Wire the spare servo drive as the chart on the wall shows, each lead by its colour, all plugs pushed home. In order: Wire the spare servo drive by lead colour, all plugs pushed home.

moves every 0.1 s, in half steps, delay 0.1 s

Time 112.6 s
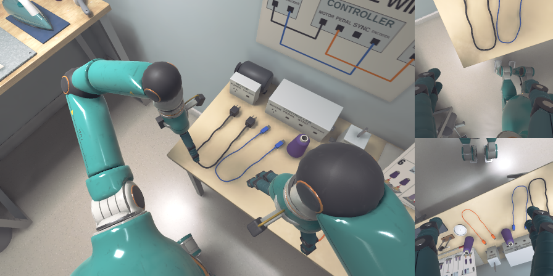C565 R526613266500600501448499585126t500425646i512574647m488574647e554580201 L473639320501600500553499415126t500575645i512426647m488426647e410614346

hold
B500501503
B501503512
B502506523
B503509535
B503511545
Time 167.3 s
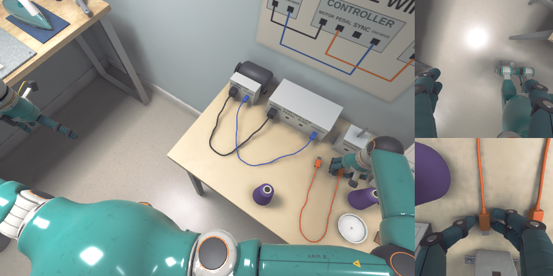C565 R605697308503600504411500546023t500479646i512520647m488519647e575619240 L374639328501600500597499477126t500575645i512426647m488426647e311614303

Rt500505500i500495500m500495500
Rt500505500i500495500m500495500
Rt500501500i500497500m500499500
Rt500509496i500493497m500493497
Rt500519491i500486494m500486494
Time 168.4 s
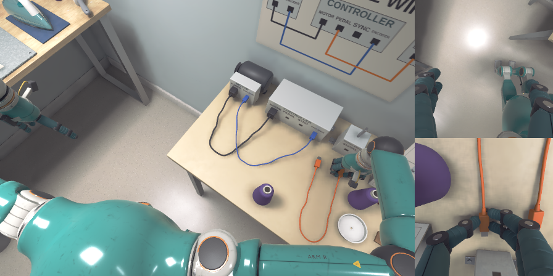C565 R605697308503600504411500546010t500487645i512514647m488513646e575619240 L374639328501600500597499477126t500575645i512426647m488426647e311614303

R500460506500502500500
R496454522501512504500
R491462536504520507500
R490478538504516505500
R492492531501508504500
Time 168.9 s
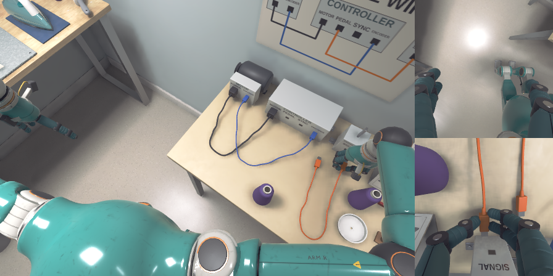C565 R604688313500600506415497553010t500487645i512514647m488513646e575619241 L374639328501600500597499477126t500575645i512426647m488426647e311614303

R495498518
hold
hold
hold
hold
hold
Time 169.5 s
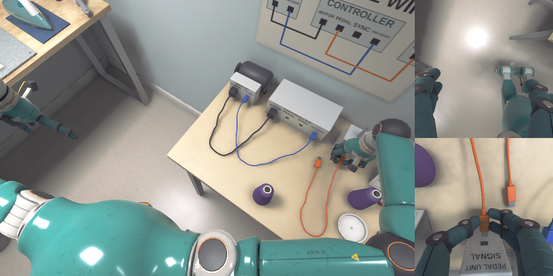C565 R603687317499600506417495556010t500487645i512514647m488513646e575619245 L374639328501600500597499477126t500575645i512426647m488426647e311614303

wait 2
R506500507502504499500
R513502515502506499500
R513502515502504499500
R508500512
R507500510
R507500510
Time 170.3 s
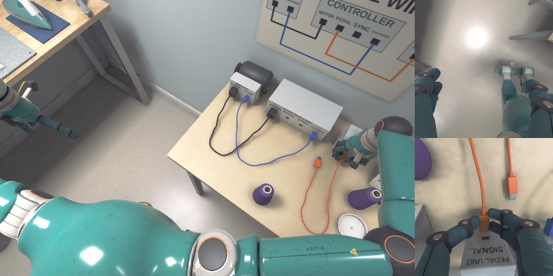C565 R605688320499600508419495558010t500487645i512514647m488513646e575620248 L374639328501600500597499477126t500575645i512426647m488426647e311614303

R507500509
R507500509
hold
hold
Rt500523488i500479490
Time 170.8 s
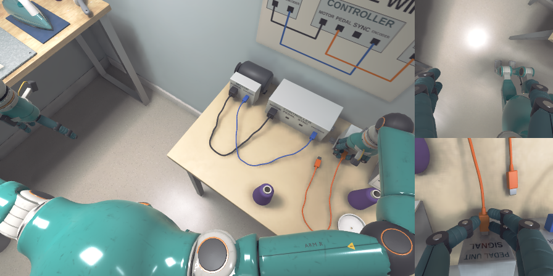C565 R606688321499600507419495558010t500487645i512514647m488514647e575621250 L374639328501600500597499477126t500575645i512426647m488426647e311614303

hold
R505500505
R509500508
R510500512
R512500513
R513500515
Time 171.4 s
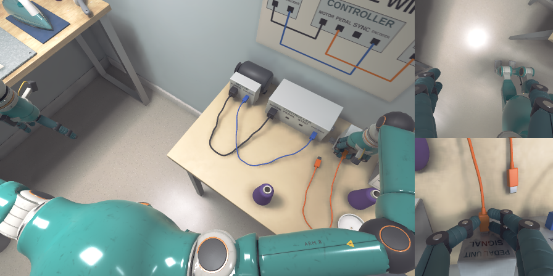C565 R607688322499600507419495558010t500487645i512513647m488514647e575621252 L374639328501600500597499477126t500575645i512426647m488426647e311614303

R516500518
R516500518
Rt500524487i500480491
R512500513
R509500508
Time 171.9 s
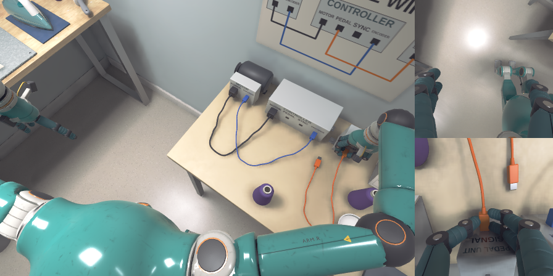C565 R608688323498600506419495558010t500487645i512514647m488514647e575622255 L374639328501600501597499477126t500575645i512426647m488426647e311614303

R502500501
R500500500
R499500498
hold
hold
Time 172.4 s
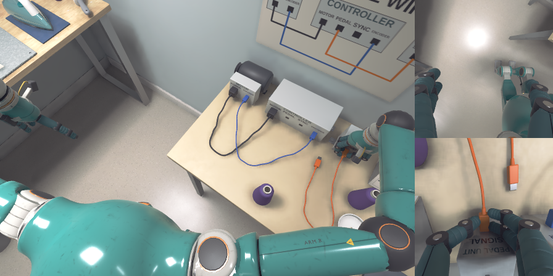C565 R608688323499600508419495558010t500487645i512514647m488514647e575621252 L374639328501600500597499477126t500575645i512426647m488426647e312614303

Rt500518491i500485494m500485494
Rt500506497i500495498m500495498
R499500498t500499500i500501500m500501500
Rt500498500i500502500m500502500
Rt500497500i500503500m500503500
Rt500496500i500504500m500504500
Rt500496500i500504500m500504500
hold
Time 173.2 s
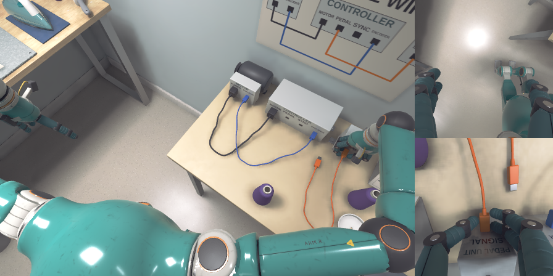C565 R608688323499600508419495558017t500483645i512517647m488517647e575621252 L374639328501600500597499477126t500575645i512426647m488426647e311614303

Rt500498501
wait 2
R500498500t500499500
R500494500
R498482499
R490470494
